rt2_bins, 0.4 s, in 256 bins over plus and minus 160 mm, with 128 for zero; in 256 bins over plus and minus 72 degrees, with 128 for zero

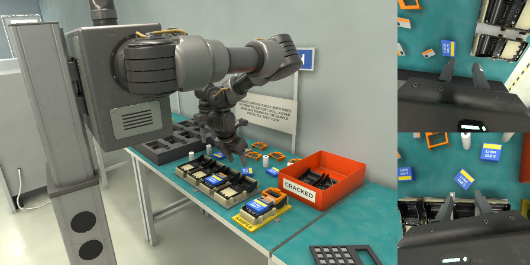R 448 -5 77, 40 14 -90, 32 -95 -1, 51. L 447 203 107, 0 0 -100, -100 -4 0, 41. Base. Camera -121 -793 553, 44 83 -34, 87 -49 -8

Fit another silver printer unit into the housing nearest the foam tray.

0 189 133 125 139 98 143 154 146 133 118 128 128 172 161 128 128 128
